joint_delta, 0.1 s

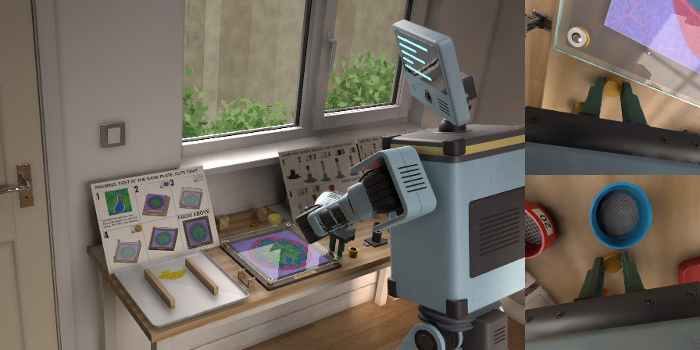R joints 78 29 -82 23 86 -66 -92, 580 -444 12, 0 0 -100, -100 7 0, 25. L joints 64 4 -75 71 48 -86 -17, 443 -11 14, -1 1 -100, 98 18 -1, 25. Torso joints 484. Base. Camera -863 1279 1051, 75 -54 -38, -55 -83 8

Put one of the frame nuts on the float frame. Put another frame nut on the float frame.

R532565459627510480569475 L525514500549524465525475 B500500500
